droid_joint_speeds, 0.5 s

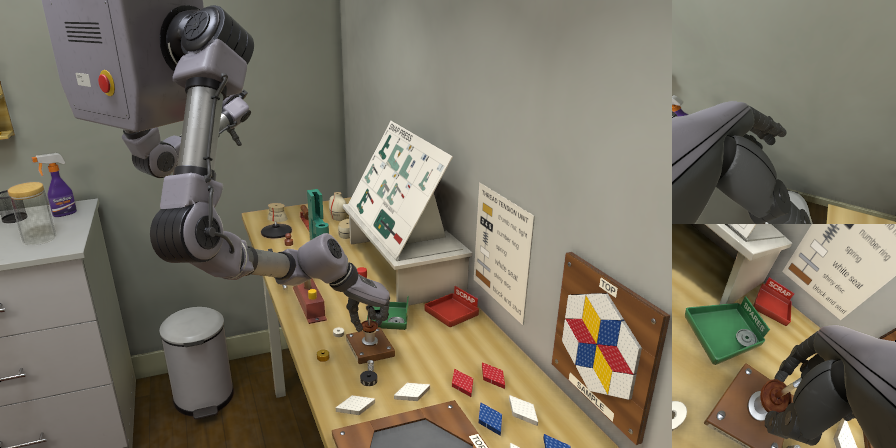R joints -40 16 101 -24 -36 65, 223 -406 69, 0 0 -100, 82 -57 0, 19, tips 14 22 124, 22 69 125, 5 44 71, -11 40 63, -27 38 56. L joints 17 5 91 -35 -87 92, 546 418 301, 38 6 -92, 2 -100 -5, 96, tips 15 12 123, 26 -105 124, 5 -106 125, -16 -106 122, -40 -102 103. Torso joints 678. Camera -637 -1060 779, 70 60 -40, 64 -77 -4

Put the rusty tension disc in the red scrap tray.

[-0.15, 0.13, 0.38, 0.12, -0.25, -0.02, 0.96, 0.000, 0.002, 0.000, 0.000, 0.000, 0.000, 0.000, 0.000, -0.010, 0.000, 0.002, -0.009, 0.000, 0.002, -0.008, 0.00, 0.00, 0.00, 0.00, 0.00, 0.00, 0.00, 0.000, 0.000, 0.000, 0.000, 0.000, 0.000, 0.000, 0.000, 0.000, 0.000, 0.000, 0.000, 0.000, 0.000, 0.000, 0.000]
